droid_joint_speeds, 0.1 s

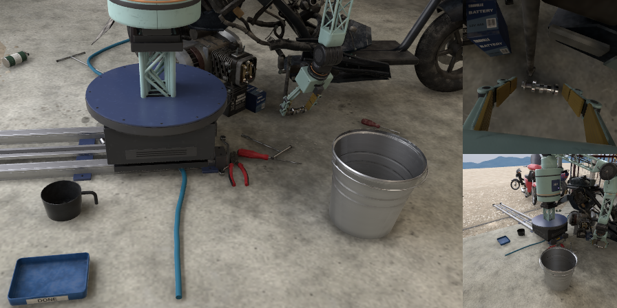R joints -9 107 74 -94 -24 -4, 615 235 31, -12 39 -91, 95 30 0, 127. Torso joints 21. Base. Camera -51 -1490 1013, 18 81 -56, 98 -18 6

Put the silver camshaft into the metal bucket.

[0.00, 0.01, -0.04, -0.10, 0.00, 0.10, 0.51, 0.000, 0.000, 0.000, 0.00]
